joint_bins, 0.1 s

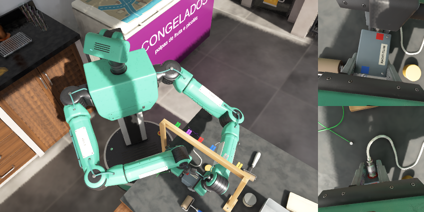R joints 76 -1 -87 88 -102 89 -123, 491 160 831, -4 7 -100, -51 85 8, 27. L joints 61 37 -62 86 -84 105 -102, 564 196 826, -43 -26 -86, -52 86 0, 60. Torso joints 561. Base. Camera 939 -43 2047, -58 15 -80, 32 94 -6

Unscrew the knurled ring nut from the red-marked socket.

115 139 140 129 140 112 112 62 128 128 128 128 128 128 128 116 128 128 128 128
